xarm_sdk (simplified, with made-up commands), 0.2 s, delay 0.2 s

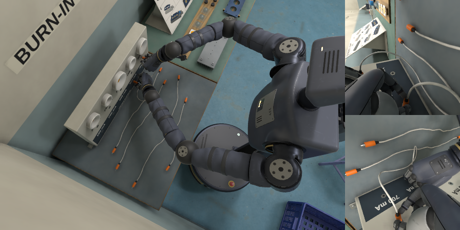R 661 -237 143, 70 -53 -49, 16 77 -61, 5, tips 15 32 124, 16 60 126, 6 45 63, -11 43 56, -22 42 51. L 685 -138 55, 78 -12 -61, 20 98 7, 5, tips 14 -33 124, 16 -61 126, 7 -45 63, -10 -43 56, -22 -42 51. Base. Camera 429 367 1105, 2 -34 -94, -97 -24 6
right.set_servo_cartesian([661.5, -236.8, 142.8, -128.3, 38.5, -153.3])
right.set_gripper_position(46)
right.move_thumb(15.0, 32.4, 124.1)
right.move_index(15.7, 60.2, 125.8)
right.move_middle(6.3, 45.0, 62.6)
right.move_ring(-10.5, 42.8, 56.4)
right.move_little(-21.9, 42.0, 51.3)
left.set_servo_cartesian([684.9, -138.1, 54.5, 173.7, 51.8, 163.4])
left.set_gripper_position(46)
left.move_thumb(14.4, -33.0, 123.7)
left.move_index(16.3, -61.4, 125.8)
left.move_middle(6.6, -45.0, 63.0)
left.move_ring(-10.1, -43.4, 55.9)
left.move_little(-21.8, -42.0, 50.9)
base.move(0.0, 0.0, 0.0)

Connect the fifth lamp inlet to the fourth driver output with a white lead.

right.set_servo_cartesian([659.3, -236.3, 142.1, -128.3, 38.5, -153.2])
right.set_gripper_position(130)
right.move_thumb(15.0, 25.9, 124.1)
right.move_index(15.0, 67.8, 124.8)
right.move_middle(6.4, 43.8, 71.1)
right.move_ring(-10.5, 41.2, 62.0)
right.move_little(-21.4, 40.3, 55.4)
left.set_servo_cartesian([682.7, -138.3, 53.9, 173.7, 51.9, 163.4])
left.set_gripper_position(124)
left.move_thumb(14.5, -26.6, 123.8)
left.move_index(15.5, -68.0, 125.7)
left.move_middle(6.6, -43.6, 71.4)
left.move_ring(-10.0, -39.8, 62.3)
left.move_little(-21.3, -39.9, 55.0)
base.move(-0.2, 0.0, 0.0)
